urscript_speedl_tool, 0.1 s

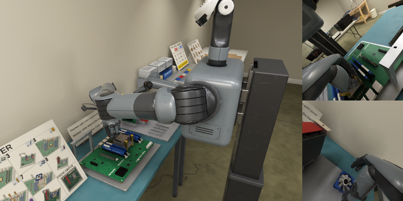R -83 648 1332, 0 100 -1, -89 0 45, 76, tips 17 0 123, 28 93 125, 6 93 125, -13 41 67. L -205 624 897, 1 100 0, -74 0 67, 5, tips 18 -34 123, 24 -57 125, 6 -53 125, -13 -42 57. Base. Camera 702, 0 43 90, 100 0 0

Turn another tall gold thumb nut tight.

speedl(in_tool([0.000, 0.000, 0.000, 0.00, 0.00, 0.00]), a=5) # right
rq_move(54) # right
set_thumb([0.000, 0.000, 0.000]) # right
set_index([0.000, 0.000, 0.000]) # right
set_middle([0.000, 0.000, 0.000]) # right
set_ring([0.000, 0.000, 0.000]) # right
speedl(in_tool([0.000, 0.000, 0.000, -0.02, 0.04, -0.07]), a=5) # left
rq_move(255) # left
set_thumb([0.009, 0.065, 0.020]) # left
set_index([0.005, -0.058, 0.020]) # left
set_middle([0.000, -0.040, 0.025]) # left
set_ring([0.000, 0.000, 0.000]) # left
set_base([0.000, 0.000, 0.00])
